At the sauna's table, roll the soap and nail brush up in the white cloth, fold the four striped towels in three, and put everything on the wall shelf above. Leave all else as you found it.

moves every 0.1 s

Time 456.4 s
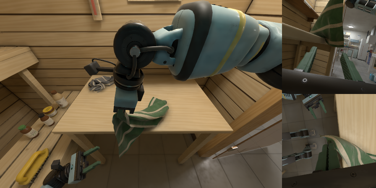C542 R479570295474597498491500600002e570520292 L447631283587466535537500407055e399622193 E500542

hold
hold
hold
hold
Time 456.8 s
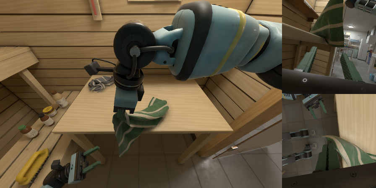C542 R479570295475597498491500600002e570520292 L447631283587466535537500407055e399622193 E500542

hold
hold
hold
hold
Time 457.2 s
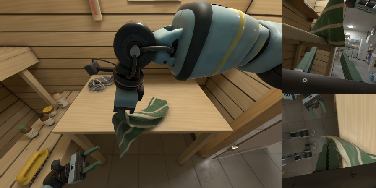C542 R479570295475597498491500600002e570520292 L447631283587466535537500407055e399622193 E500542

hold
hold
hold
hold
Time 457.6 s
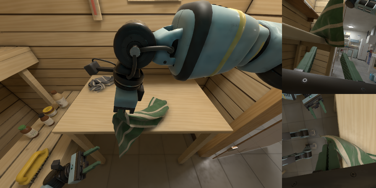C542 R479570295475597498491500600002e570520292 L447631283587466535537500407055e399622193 E500542

hold
hold
hold
L504500498500498499500
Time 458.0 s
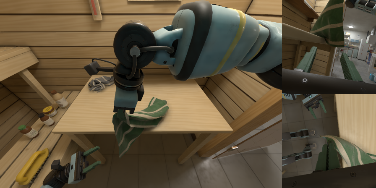C542 R479570295475597498491500600002e570520292 L447631283587466535538500407055e399622193 E500542

L509499496501496498500
L515497494501494498500
L518496493501492498503
L520497493501490498500
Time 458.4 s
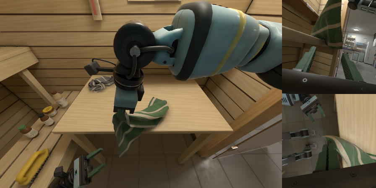C542 R479570295475597498491500600002e570520292 L453630281582463544547500412058e405622186 E500542

L520497492502490498500
L520496492502491497500
L520496492501491497500
L520497492501491498500
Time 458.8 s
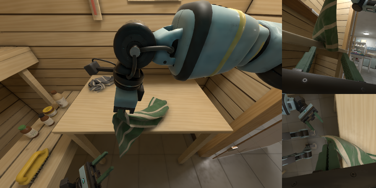C542 R479570295475597498491500600002e570520292 L462628277573459554559500419058e417622178 E500542

L519497492501491498500
L516497493501493498500
L511498495501495498500
L506499498501497499500
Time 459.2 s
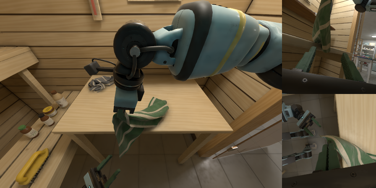C542 R479570295475597498491500600002e570520292 L468627275567456560567499426058e427621172 E500542

hold
hold
hold
L504498503
L509495506500500500495
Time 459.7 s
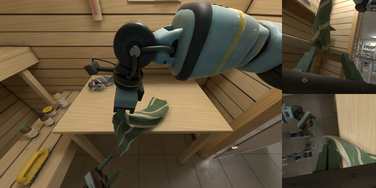C542 R479570295475597498491500600002e570520292 L469627276566456560567500426058e429621172 E500542

L514491510
L516490512500500500493
L515491511
L512493508500500501487
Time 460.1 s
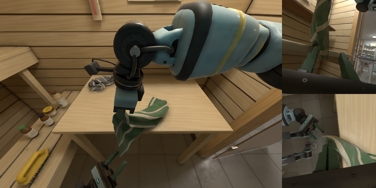C542 R479570295475597498491500600002e570520292 L476623280566456560567500426040e431622175 E500542

L507496505
L503498502
hold
hold
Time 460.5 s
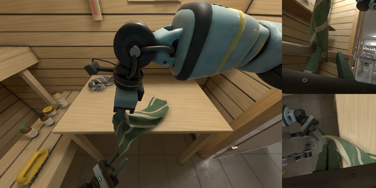C542 R479570295475597498491500600002e570520292 L477622281567456560567500426034e432623175 E500542

L500500500500500500477
hold
hold
hold
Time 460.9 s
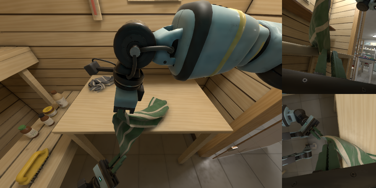C542 R479570295475597498491500600002e570520292 L477622281567456560567500426011e432623175 E500542

L500500500500500500489
hold
hold
hold
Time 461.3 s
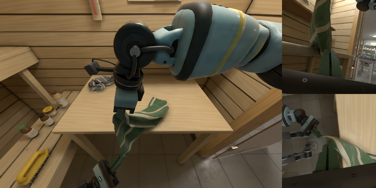C542 R479570295475597498491500600002e570520292 L477622281567456560567500426002e432623175 E500542

hold
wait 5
R505497500500501501500e506495497 L494495500498502501500
R510493500 L487488501497503503500
R516489500499502502500 L480480502496504506500
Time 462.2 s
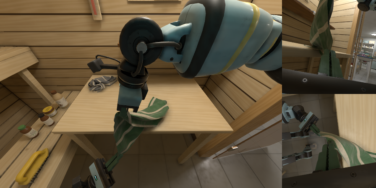C542 R481569295474596498492500600002e573519291 L474619281569459560565500424002e427622175 E500542

R520486500499502502500 L477475502494505507500e450492501
R522485500500502503500 L478472502493506508500e443489505
R520485500500502503500 L480471503494506508500
R518486500499501503500 L484470503494507509500
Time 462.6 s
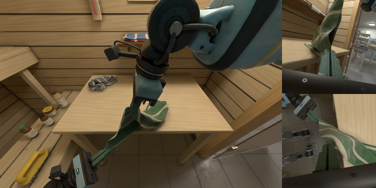C542 R491562295469595498495500600002e583518288 L464606283579475556558500418002e404618177 E500542

R516486500499501503500 L487470504494508510500
R515487500499501503500 L488470504494508511500
R515487500499501503500 L490470504494508512500
R514488499499500503500 L491469505494508512500
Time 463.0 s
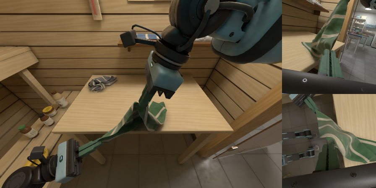C542 R497556295464593497496501600002e591519285 L460593284588495547547502412002e376605190 E500542

R513488499499500503500 L491469506494508512500
R513487500498501503500 L493468506494508512500
R513487500498501503500 L495467505494508512500
R512487499499501503500 L496467505494508512500
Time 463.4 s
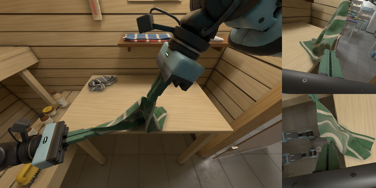C542 R503550295460591496497503600002e597519282 L457579287592515536536501407002e355579208 E500542

R512486499499500503500 L497468505494508512500e481438533
R510487499499500503500 L498472504495507510500e488434528
R508488499499501503500 L499477503497505509500e493426519
R508489500499501502500 L500479503498504508500e500431515
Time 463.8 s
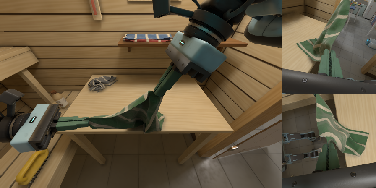C542 R507545294456590495497504600002e602520279 L456568288591531526527500404002e350550220 E500542

R509486500499501503500 L501474504497505509500e506442515
R511482499499501504500 L503469504496507511500e510451518
R512480499498501504500 L503464505496507513500e513455518
R512479499498501504500 L504463505495508513500e514458518
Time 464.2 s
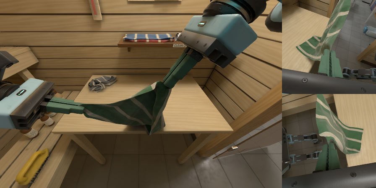C542 R511537294451587493498507600002e606519276 L457554291586548515518498402002e353527227 E500542

R512479499498502504500 L503464504495508513500e516464519
R511479499499502504500 L503465504496508513500e517469519
R509481499498501504500 L503467503496507512500e517474519
R509482499498501503500 L503468502496506511500e518476518
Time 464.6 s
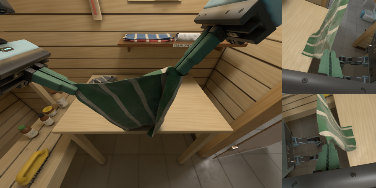C542 R516528294446584492500509600002e609519273 L458539292577564502508493401002e361512236 E500542

R508483500498501503500 L503470503496505509500e517477514
R508483500498500503500 L503471503497504507500e516482514
R507484500498500503500 L503472502498503506500e514486512
R506485500498501503500 L502473502498503506500
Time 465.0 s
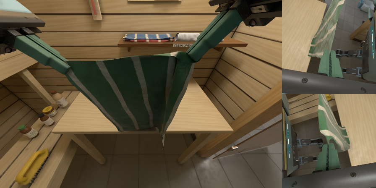C542 R519522294443581491500511599002e610518272 L459528293570571496504490401002e368504241 E500542

R506486500499501503500 L502474502497503505500e517484510
R506486500499500503500 L503474501497503505500e516488513
R505488500498500503500 L502479501498503505500e513492513
R503491500 L501485501499502504500e510494510
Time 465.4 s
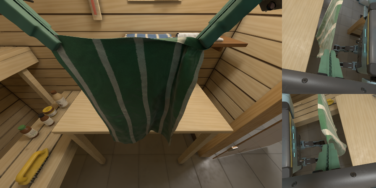C542 R521516294438578489500514599002e611517271 L460516294563577490500487401002e374499246 E500542

R502496500 L501492500499501502500e506497506
L500497500
hold
R500499500
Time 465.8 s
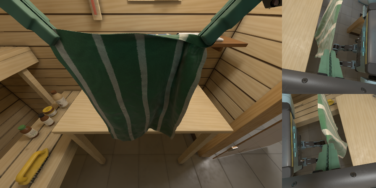C542 R522515294438578489500514599002e611517271 L461515294562578489500486401002e376498248 E500542

hold
hold
hold
hold
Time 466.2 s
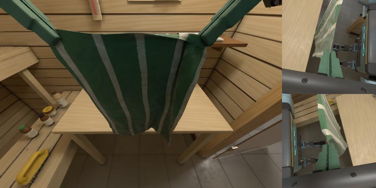C542 R521515294438578489500514599002e611517271 L461515294562578489500486401002e376498248 E500542

hold
hold
hold
hold
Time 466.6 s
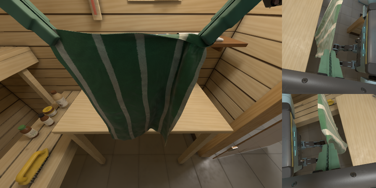C542 R521515294439578489500514599002e611517271 L461515294562578489500486401002e376498248 E500542

hold
hold
hold
hold
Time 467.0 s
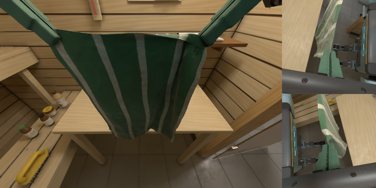C542 R521515294439578489500514599002e611517271 L461515294562578489500486401002e376498248 E500542

hold
hold
hold
hold
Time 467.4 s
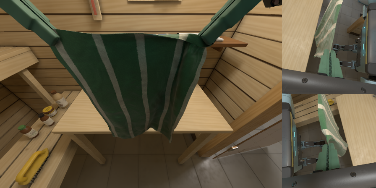C542 R521515294439578489500514599002e611517271 L461515294562578489500486401002e376498248 E500542

hold
hold
hold
hold
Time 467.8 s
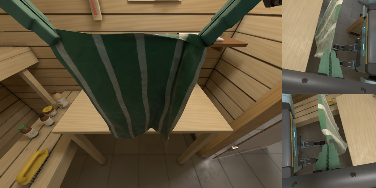C542 R521515294439578489500514599002e611517271 L461515294562578489500486401002e376498248 E500542

hold
hold
hold
hold
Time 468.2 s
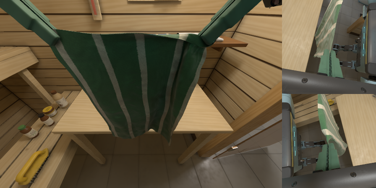C542 R521515294439578489500514599002e611517271 L461515294562578489500486401002e376498248 E500542

hold
hold
hold
hold
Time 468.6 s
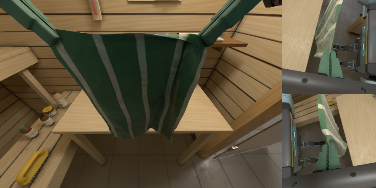C542 R521515294439578489500514599002e611517271 L461515294562578489500486401002e376498248 E500542

hold
hold
hold
hold
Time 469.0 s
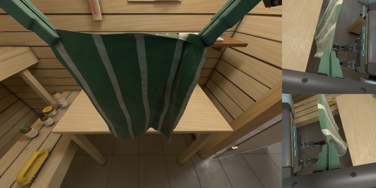C542 R521515294439578489500514599002e611517271 L461515294562578489500486401002e376498248 E500542

hold
hold
hold
hold
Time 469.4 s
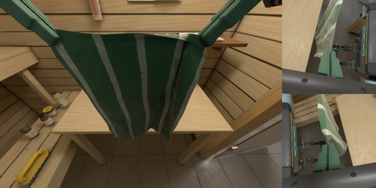C542 R521515294439578489500514599002e611517271 L461515294562578489500486401002e376498248 E500542

hold
hold
hold
hold
R500508500500500499500 L499508500
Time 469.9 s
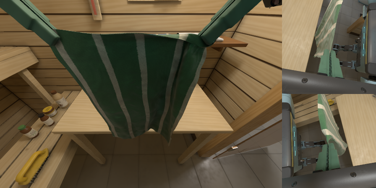C542 R521515294439578489500514599002e611517271 L461515294562578489500486401002e376498248 E500542

R500518500500500498500 L499518500500500501500
R500528501500499496500e505507499 L500528500
R500535501500499495500e506509499 L500535500500501501500
R500538500500499495500e505512501 L500539500500501502500
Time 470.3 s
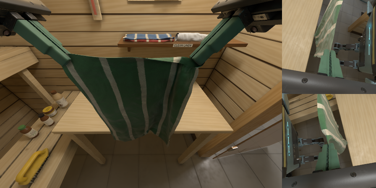C542 R521526294443581489500514599002e613520271 L461526294561578489500486401002e373501248 E500542

R500539500500500494500e504512502 L500539500
R500539500500500494500e503511502 L500538500500500502500
R500538500500499495500e504511501 L500538500
R500539501499499495500 L500539500499500501500
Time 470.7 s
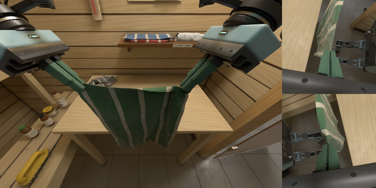C542 R521543294450585488500514599002e615525271 L461543294559580489500486401002e370506249 E500542

R500539501499500496500 L500540501
R500541502499500497500 L500541502499500501500
R500542503 L500542503
R500543504499500499500e504517501 L500543504499500501500e499514511
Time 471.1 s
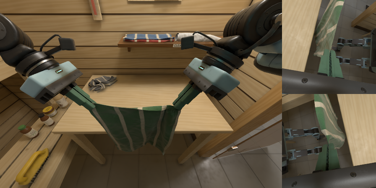C542 R521561294453587487500515599002e616533273 L461561294558580488500485401002e369511252 E500542

R500542505e503516501 L499542505499500501500e500515513
R500538507499500500500e501515502 L499538507499500501500
R500533508498500500500 L500533508499500501500
R501527510 L500527510
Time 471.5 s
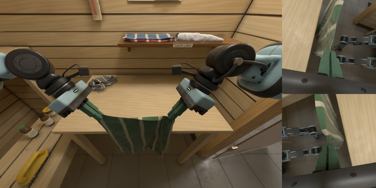C542 R521577297454587484500517598002e617539273 L461578297557581486500483401002e370516258 E500542

R500522513 L500522513
R500519518 L499519518
R500517523 L499517523
R500515526 L500515526
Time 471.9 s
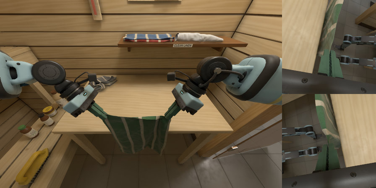C542 R521586304454587484500518598002e614544276 L461586304557581486500483401002e373520264 E500542

R500512528 L500512528
R500507528 L500507528
R500503527502500500500 L501502527502500500500e509511514
R500499527504500500500 L500499527504500500500e506512511
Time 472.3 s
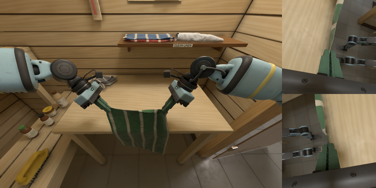C542 R521590316454588485500517599002e610546280 L461590316557581486500484401002e378523271 E500542

R500496528505501500500 L500497528505500500500e507509510
R500494529505501500500e490494507 L500494529505500500500e508507510
R500494529505500500500 L500493529505500500500e507508509
R500493529506500500500 L500493528505500500500e508506509
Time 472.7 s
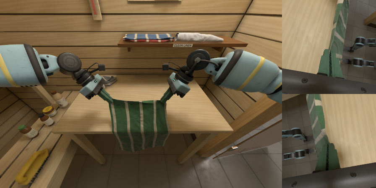C542 R521588329454588491500510600002e605545283 L461588329557582492500491400002e381527275 E500542

R500492528506500500500 L500493528505500500500
R500490527505500500500 L500491528506500500500
R500491526505501500500 L500491527506500500500
R500491526507501500500 L500491526506500499500
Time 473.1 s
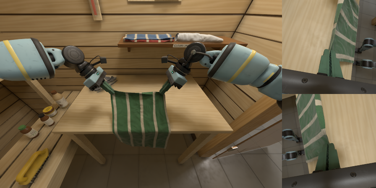C542 R521584341454589498500502600002e600543286 L461585341557582499500499400002e385528279 E500542

R500491526508500501500 L500491525507500499500
R500490525508500501500 L501490524508500499500
R500490524508500501500 L500489524509500499500
R500489523508500501500 L500488524509500499500
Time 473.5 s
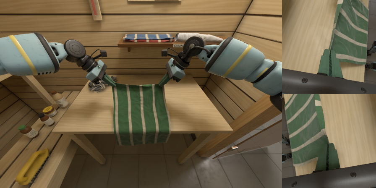C542 R521581350453588507500492600002e596542288 L461581350558581506500508400002e389528281 E500542

R500488523508500501500 L500487523508500499500
R501487523508501501500 L500487522508500499500
R500487521508500501500 L500488521508500499500
R500489517507500501500 L500490517507500499500e504505504
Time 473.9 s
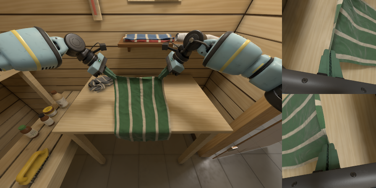C542 R521575361452586518500479598002e593541290 L461575361560579517500521402002e392527283 E500542

R500492512505500501500 L500492512505500499500e502508504
R500496506503500500500 L500496506e501505502
Le501502502
hold
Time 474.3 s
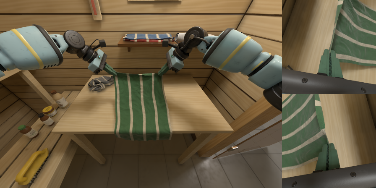C542 R521572364451584522500474597002e592540290 L461573364560577520500525403002e393529284 E500542

hold
hold
hold
hold
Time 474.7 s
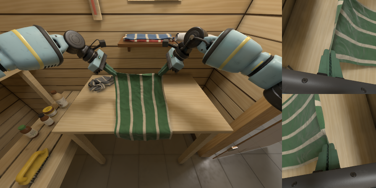C542 R521572364451584522500474597002e592540290 L461573364560577520500525403002e393530284 E500542

hold
hold
hold
hold
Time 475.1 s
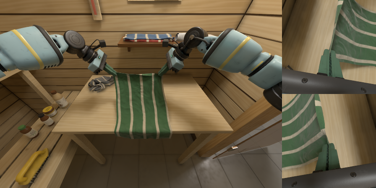C542 R521572364451584522500474597002e592540290 L461573364560577520500525403002e393530284 E500542

hold
hold
hold
hold
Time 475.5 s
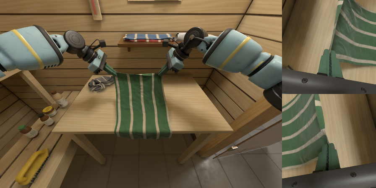C542 R521573364451584522500474597002e592540290 L461573364560577520500525403002e393530284 E500542

hold
hold
hold
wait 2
R502504501501500501500 L501504501501500500500
